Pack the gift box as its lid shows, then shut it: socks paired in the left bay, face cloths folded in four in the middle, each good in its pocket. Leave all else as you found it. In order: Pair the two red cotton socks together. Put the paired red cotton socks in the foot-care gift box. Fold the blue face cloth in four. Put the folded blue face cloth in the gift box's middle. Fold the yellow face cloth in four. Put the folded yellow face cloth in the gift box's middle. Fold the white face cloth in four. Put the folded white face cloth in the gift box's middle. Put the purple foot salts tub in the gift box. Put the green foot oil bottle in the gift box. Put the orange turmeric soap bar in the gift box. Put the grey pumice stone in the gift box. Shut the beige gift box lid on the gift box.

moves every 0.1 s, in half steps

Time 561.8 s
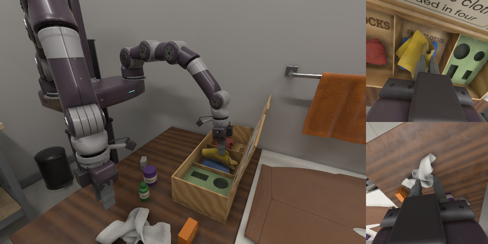C523 R446588336499600500424499565032e424470363 L539600410511599491459497409012e490501449

L502448533500490500500
L501450536501490502500
L501450536501490502500
L502450535498490501500
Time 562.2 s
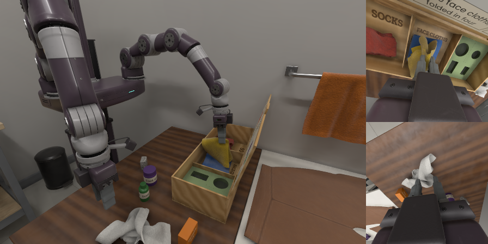C523 R446588336499600500424499565032e424470363 L540589416511599492466496406012e490489452

L502450535500492500500
L502454533501492502500
L502456533501492502500
L502458530500492500500
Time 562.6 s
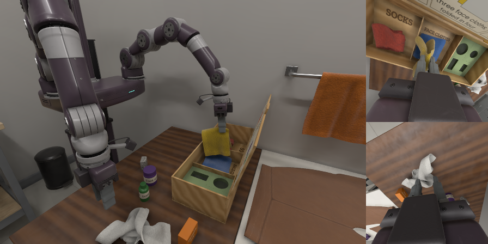C523 R446588336499600500424499565032e424470363 L541581422511599492471496404012e489479457

L501462529500492500500
L500476518
hold
hold
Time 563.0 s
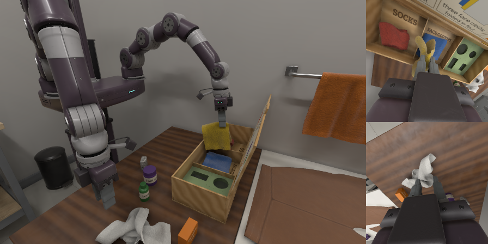C523 R446588336499600500424499565032e424470363 L541576426511599493474496403012e489475460

hold
L497498504
L497498504
hold
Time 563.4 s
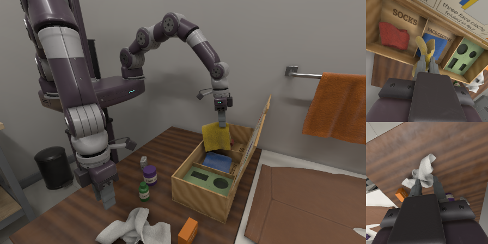C523 R446588336499600500424499565032e424470363 L541576426511599493474496403012e489475460

hold
hold
hold
hold
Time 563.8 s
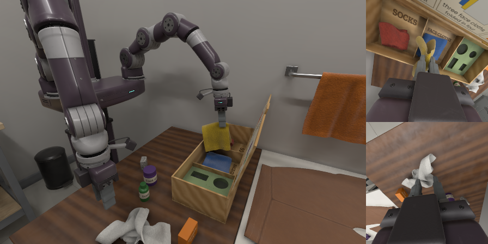C523 R446588336499600500424499565032e424470363 L541576426511599493474496403012e489475459

hold
hold
hold
hold
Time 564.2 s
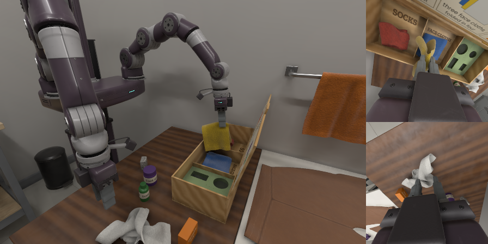C523 R446588336499600500424499565032e424470363 L541576426511599493474496403012e489475459

hold
hold
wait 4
L499500503
L499506503
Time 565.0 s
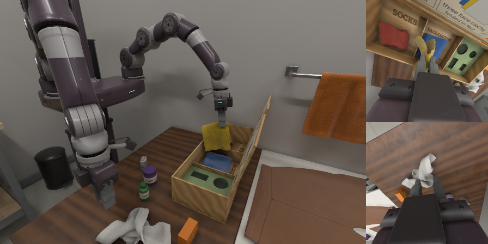C523 R446588336499600500424499565032e424470363 L541576426511599493474496403012e489475459

L499514503
L501518502
L501520502
L501520502
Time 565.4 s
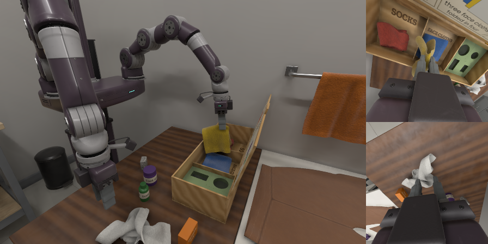C523 R446588336499600500424499565032e424470363 L541580426511599493474496403012e490478459

L500520500499500498500
L502520499
L501520497
L501518493
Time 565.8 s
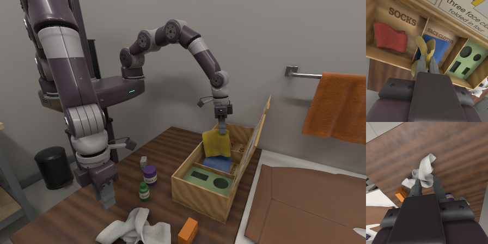C523 R446588336499600500424499565032e424470363 L542585425512599493474496403012e491481458

L499514489498500501500
L497516486499500503500
L498516483
L497518481
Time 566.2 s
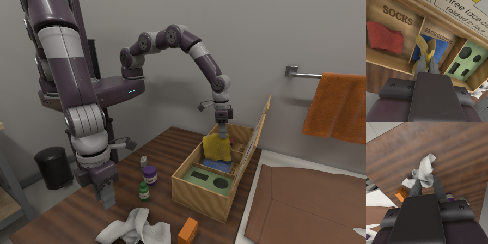C523 R446588336499600500424499565032e424470363 L542589422510599493474496403012e492486456

L496518480500500500500
L496520480
L497522481
L498524479
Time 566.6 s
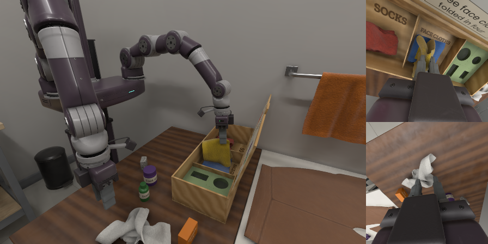C523 R446588336499600500424499565032e424470363 L541593417510599493474496403012e492492453

L497526477498500501500
L495526478
L496526480
L496526480
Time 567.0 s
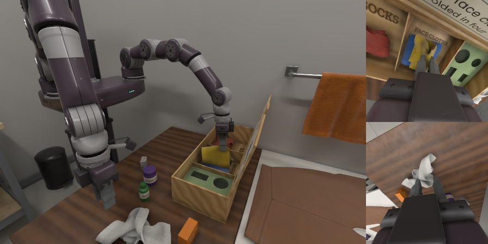C523 R446588336499600500424499565032e424470363 L541599412509599493474496404012e491499450

L494526480
L494526480
L494524480
L495522482497500499500
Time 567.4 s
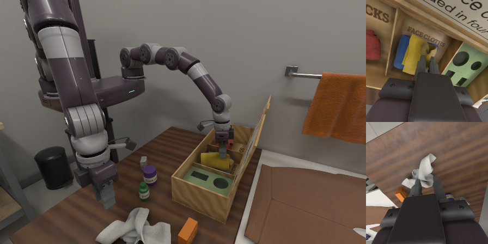C523 R446588336499600500424499565032e424470363 L540605408509599493474495404012e490507448

L493522483
L493522483
L493522483
L494520485
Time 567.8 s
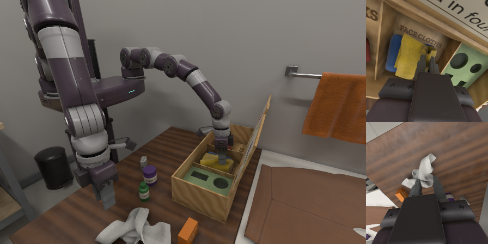C523 R446588336499600500424499565032e424470363 L539610403509599492474495404012e489515446

L495518487
L496510493
hold
hold
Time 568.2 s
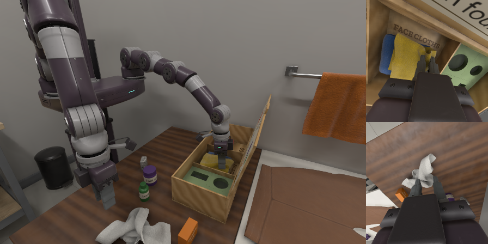C523 R446588336499600500424499565032e424470363 L539613401510599492474495404012e488520446

hold
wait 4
L497500504500500500510
L497502504500500500520
hold
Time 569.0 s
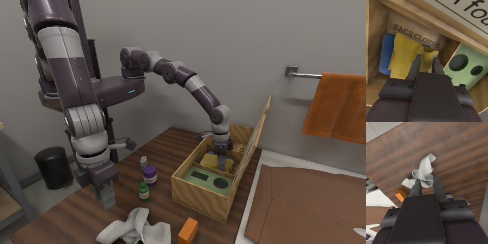C523 R446588336499600500424499565032e424470363 L538613401510599492474495404032e488521446

hold
hold
L498482505498502501500
L499464507498504501500
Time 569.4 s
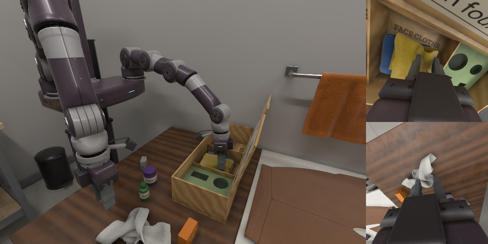C523 R446588336499600500424499565032e424470363 L538612401509599492474494404032e488519446

L499452507500506500500
L498452510502508499503
L500452513502508499500
L501452520503512501500
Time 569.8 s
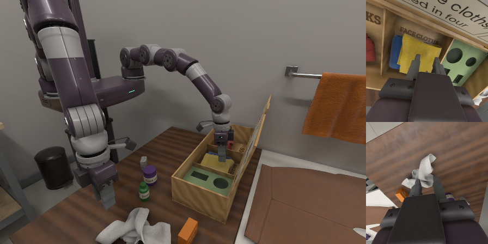C523 R445588336499600500424499565032e424470363 L539602403509599492468495406035e489508446

L501454529503514501500
L502458538503516501500
L502464542504518500500
L503468541504518500500
